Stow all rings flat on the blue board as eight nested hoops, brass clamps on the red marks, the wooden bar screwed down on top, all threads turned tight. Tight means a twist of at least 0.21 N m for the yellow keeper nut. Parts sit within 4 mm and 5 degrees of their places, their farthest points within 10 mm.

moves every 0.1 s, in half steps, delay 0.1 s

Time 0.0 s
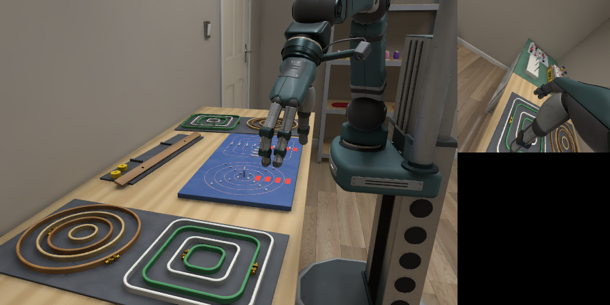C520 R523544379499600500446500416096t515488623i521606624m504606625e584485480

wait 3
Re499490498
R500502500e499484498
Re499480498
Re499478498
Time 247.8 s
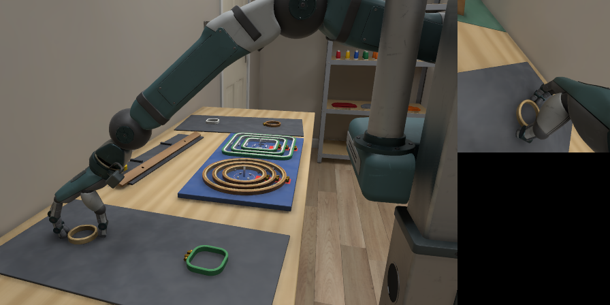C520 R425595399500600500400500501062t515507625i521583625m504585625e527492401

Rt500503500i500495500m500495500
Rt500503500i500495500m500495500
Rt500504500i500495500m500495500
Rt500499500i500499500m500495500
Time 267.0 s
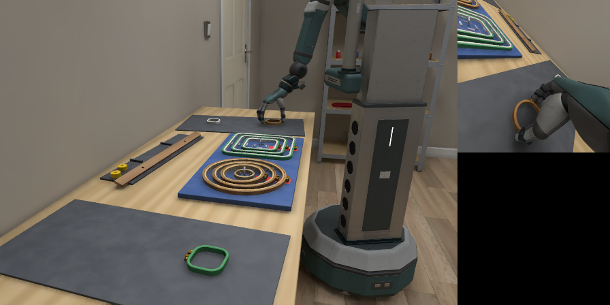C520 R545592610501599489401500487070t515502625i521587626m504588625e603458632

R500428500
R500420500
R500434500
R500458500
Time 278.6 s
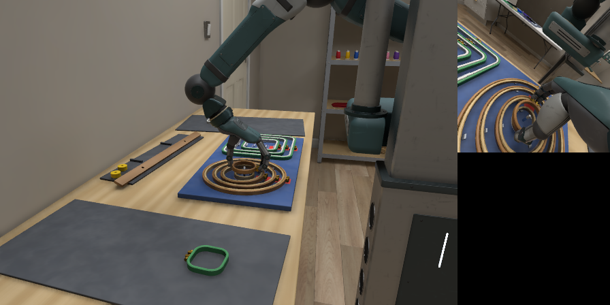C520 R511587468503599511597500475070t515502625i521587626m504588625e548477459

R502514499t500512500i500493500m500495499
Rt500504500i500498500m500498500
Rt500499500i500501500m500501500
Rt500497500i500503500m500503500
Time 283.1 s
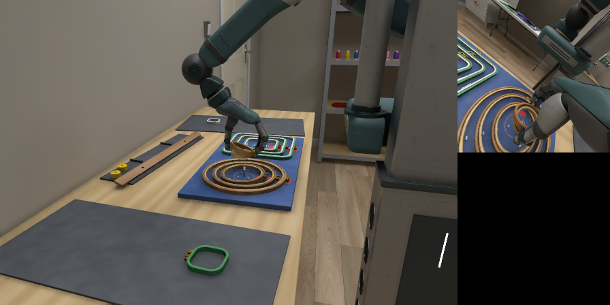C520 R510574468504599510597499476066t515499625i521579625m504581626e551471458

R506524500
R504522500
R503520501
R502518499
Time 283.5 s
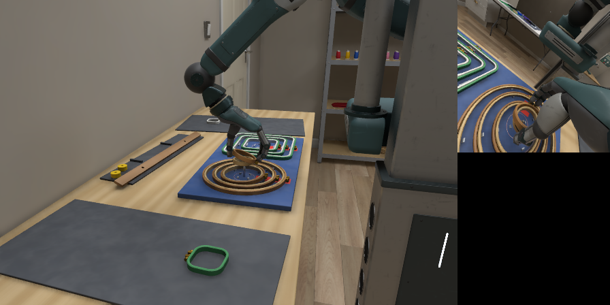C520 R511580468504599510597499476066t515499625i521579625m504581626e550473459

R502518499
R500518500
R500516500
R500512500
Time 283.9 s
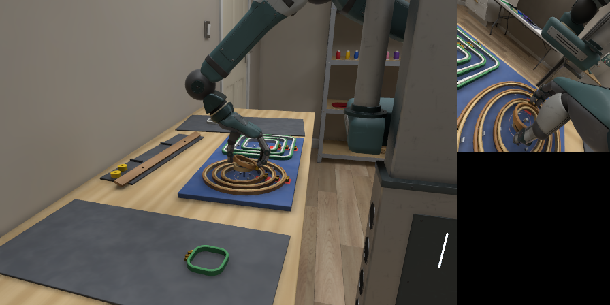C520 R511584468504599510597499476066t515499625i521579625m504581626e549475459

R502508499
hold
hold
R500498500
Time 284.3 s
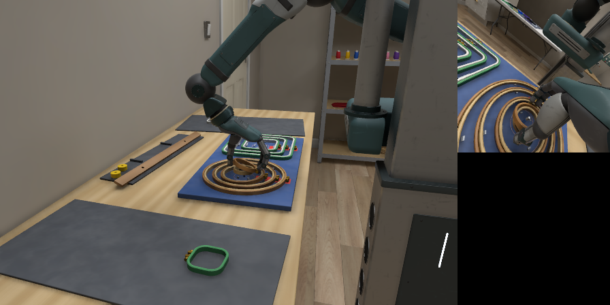C520 R511586468504599510597499476066t515499625i521579625m504581626e548476459

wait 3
R500504500
R500506500
R500508500
R503510501
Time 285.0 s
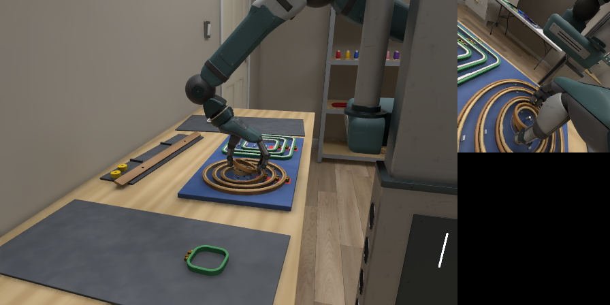C520 R511586468504599510597499476066t515499625i521579625m504581626e548477459

R503510501
R500508500
hold
hold
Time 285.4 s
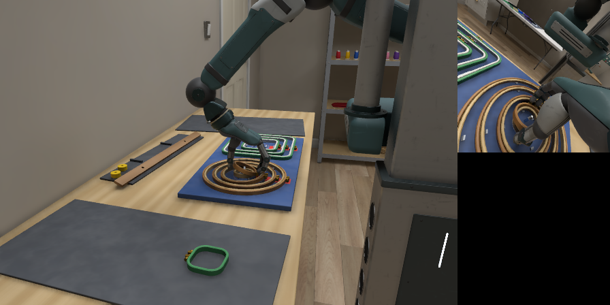C520 R511588468504599510597499476066t515499625i521579625m504581626e547478459

hold
Ri500501500m501500500
Rt500501500i500506500m500505500
Rt500502500i500512500m500509500
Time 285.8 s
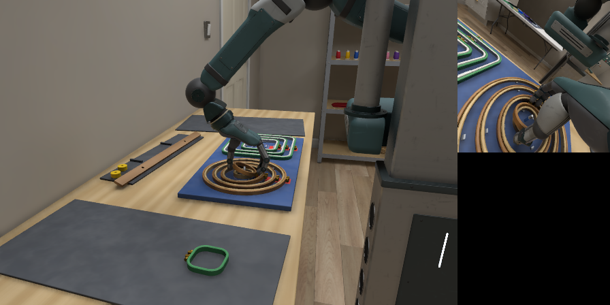C520 R511588468504599510597499476066t515499625i521579625m504581626e547478459

Ri500512500m500510500
hold
hold
hold
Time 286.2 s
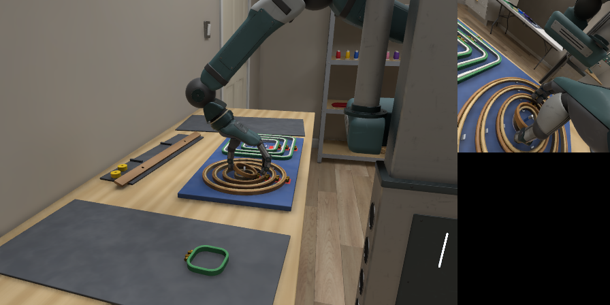C520 R511588468504599510597499476075t515501625i522591626m504592626e547478459

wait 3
R502492499
R500484500
R498476501
R496470501
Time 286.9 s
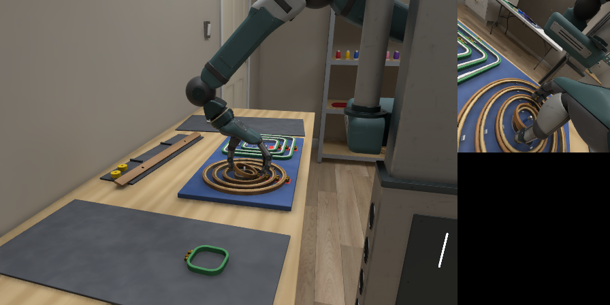C520 R511587468504599510597499476076t515501625i522592626m504592626e548477459

R496472501
R496480501
R498488501
hold
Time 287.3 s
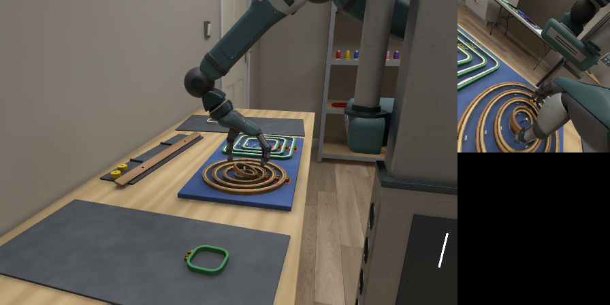C520 R511581468503599510597499476076t515501625i522592626m504592626e549474459

hold
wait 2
R505502496t500510500i500489500m500488500
R507504491
Rt500509500i500489500m500489500
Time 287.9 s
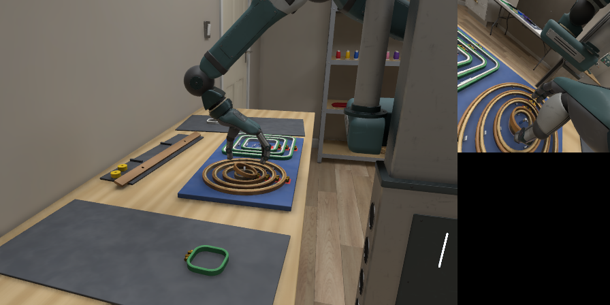C520 R511581468504599510597499476075t515501625i522592626m504592626e549474459

R501500497500500500500t500507500
Rt500502500
Rt500502500
Rt500500499i500498500m500499500
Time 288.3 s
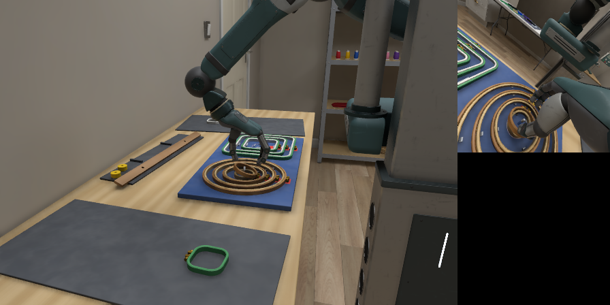C520 R511581467504599511597499476050t515513625i521579626m504579626e549474458

Rt500506499i499495499m500497499
Rt500502500i500498500m500499500
Ri500502500
Ri500503500m500501500
hold
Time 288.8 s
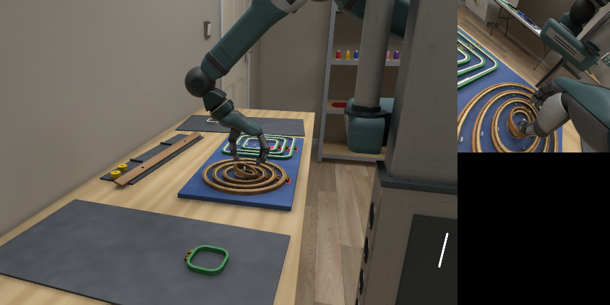C520 R511581467504599511597499476047t515516625i521577625m504578626e549474458

hold
R500502500
R500508500
R500510500
R498510501
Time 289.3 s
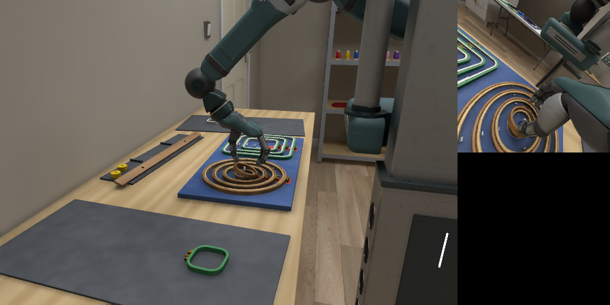C520 R511583467504599511597499476048t515516625i521578625m504578625e549474458

R496510501
R496510501
R496510501
R496510501
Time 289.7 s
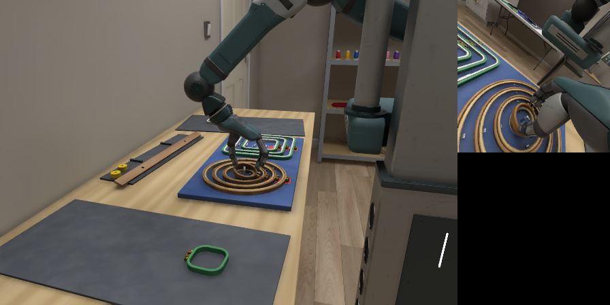C520 R511585467504599510597499476048t515516625i521578625m504578625e548476459

R496510501
R496510501
R498512501
R498512501
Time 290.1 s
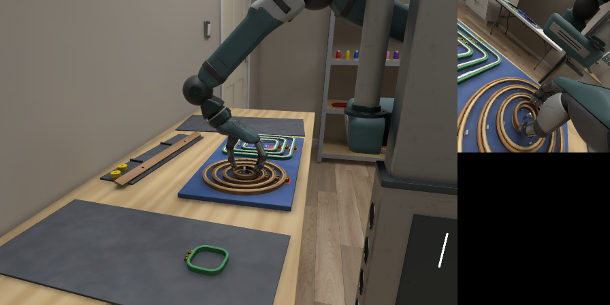C520 R510587468504599510597499476048t515516625i521578625m504578625e547478459

R498514501
R500514500
R500512500
R500508500t499499499
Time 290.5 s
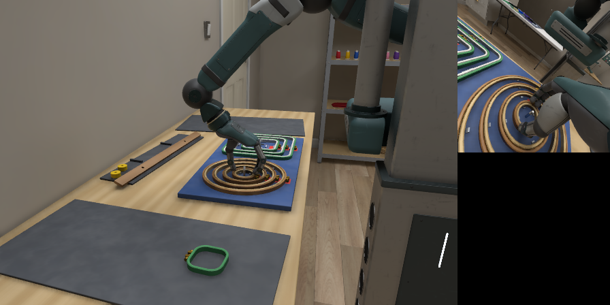C520 R509589468504599510597499476047t515516625i521578625m504578625e546480459

R500508500m500501501
hold
hold
Rm500502502
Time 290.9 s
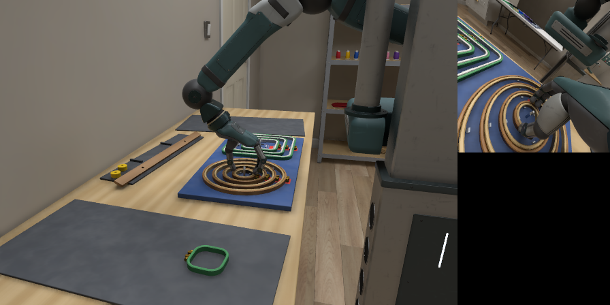C520 R510589468504599510597498476048t515515624i521578625m504578624e546480459

hold
R499504498
R501496497m500502502
R500486496t500494501i500506500m500509502
R500470496t500485501i500516501m500519501
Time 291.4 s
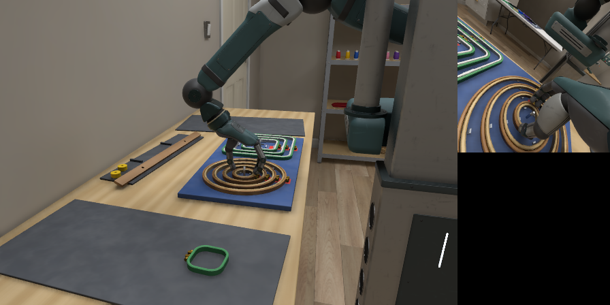C520 R510588469504599510597498476049t515514624i521579625m504579626e546480459

R500458496i500515500m500515499
R501462497m500507499
R500470500m500501499
R500484500
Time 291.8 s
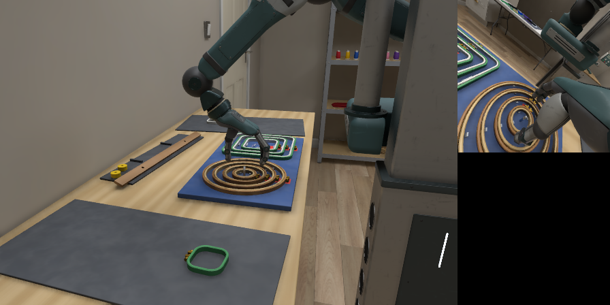C520 R510581468504599510597499476079t515500625i521594625m504595626e549475459

R500494500
hold
hold
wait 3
R500506500506506498500t500510500i500487500m500489500
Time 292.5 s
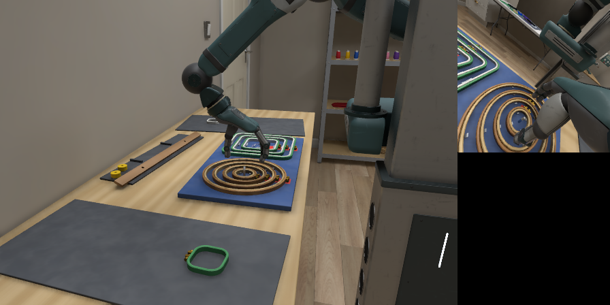C520 R510579468504599510597499476080t515499625i521595625m504595626e549474459

R499514498511514496500
R499522496517518494500t500510500i500488500m500488500
R499526496519522493500t500509500m500495500
R497524499517520494500t500502500i500496500m500495500
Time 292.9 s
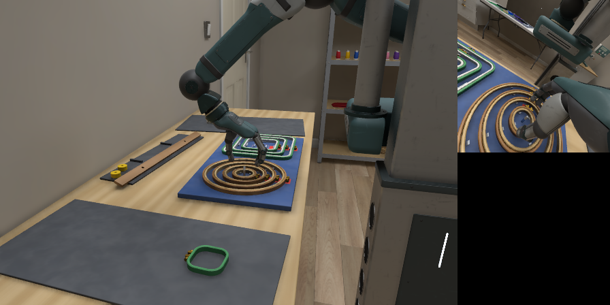C520 R509583468509598519594498465057t515510625i521581625m504583626e547477458

R500518500513516495500t500502500i500498500
R500510500507508497500t500498500m500499500
Rt501504499i500497499m500498499
R500508500t500503500i500499500
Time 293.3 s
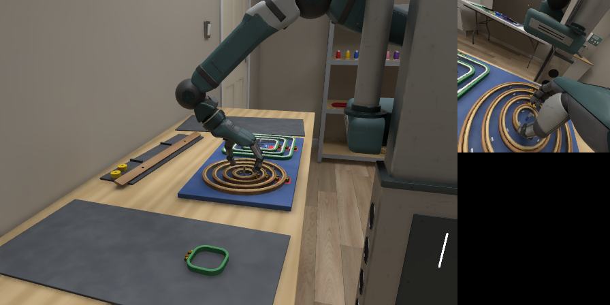C520 R509586468514596526590499457052t515512625i521578625m504580626e545483458

R502516499t500505499i500497500m500497499
R502520499t500501500i500501500m500500501
R500518500m500501500
R500514500i500502500m500502501
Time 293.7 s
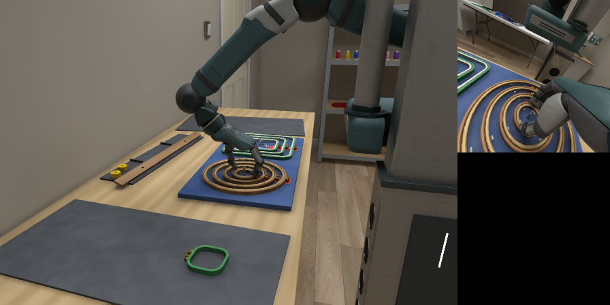C520 R509589468514596526590498457045t515517624i521576625m504576624e544484458

Rt500499500m500504501
Rm500504502
Rm500504503
R501510497
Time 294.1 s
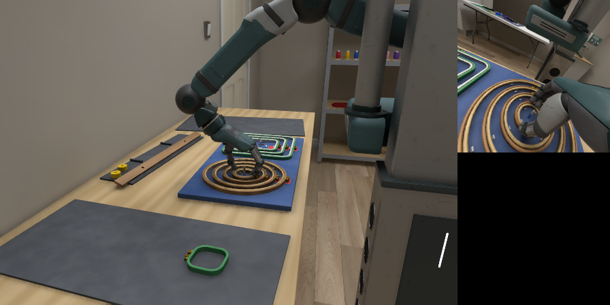C520 R509589468514596525590498457047t515516624i521578625m504576623e544485458

Rm500504503
Rm500504503
R500510494499498503500m500504503
R502510493497494503500m501505504
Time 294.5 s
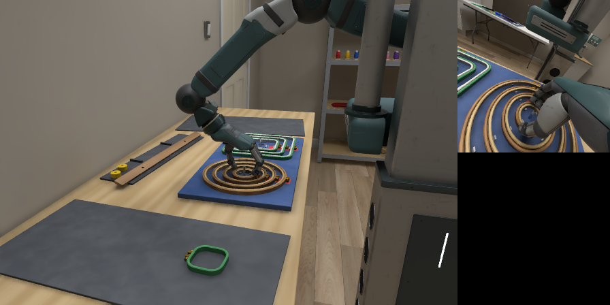C520 R509589469514596525590498457047t515515624i521578625m504577624e544485459

R502510493495492504500
R502510493495492504500
R502510493493492505500
R501510491493490505500
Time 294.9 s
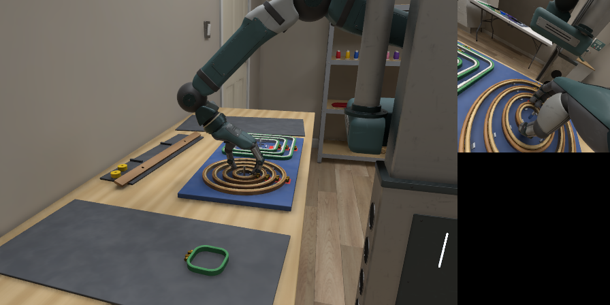C520 R509589469512597521592497462047t515515624i521578625m504578625e544484459

R501510491493490505500
R501510491493490505500
R502510493493490505500m500506502
R502510495493490505500
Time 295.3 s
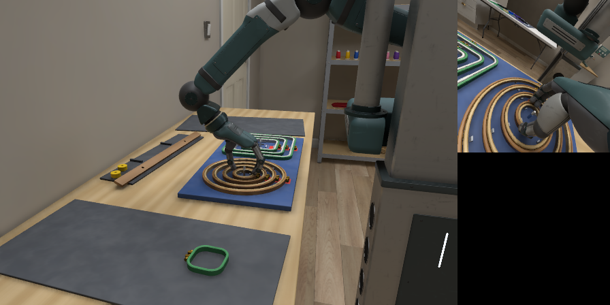C520 R509589469508598515595497468047t515515624i521578625m505577626e545483459

R502510495493492505500
R500508496494492507500m499507502
R500508496493492505500
R502508495495492504500
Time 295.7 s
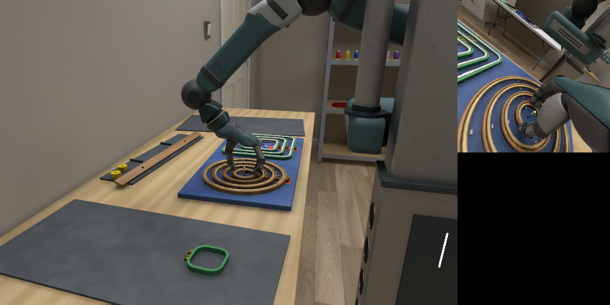C520 R509589469505599511596498474047t515515624i521578625m504577626e546481460

hold
R502508495499498503500t500497500i500503500m500510501
R502498495m500511501
R500488496m499512501
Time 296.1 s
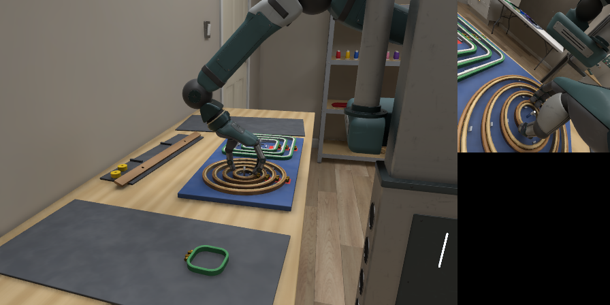C520 R509589469504600508597498477049t515514624i521579625m504578625e546480460

R502482495504504499500
R500482496507508497500m500499500
R499490496511514496500m501494499
R499496496518520495500m501493499
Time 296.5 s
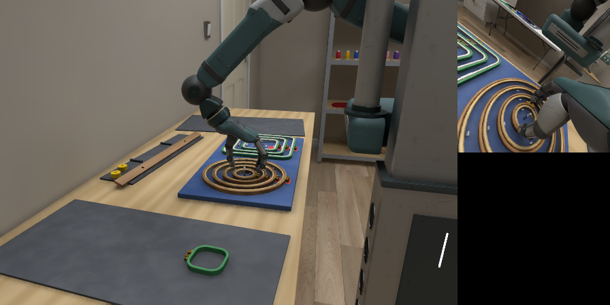C520 R510586468505599512596498473056t515513624i521581625m504587626e547479459

R499498496518520495500
R499498496513516495500
R499500498507508497500
hold
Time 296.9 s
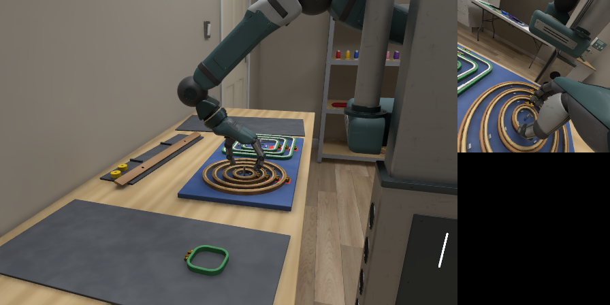C520 R509585468511597522592498462054t515512624i521581625m504581626e546481458

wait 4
R501500502
hold
hold
hold
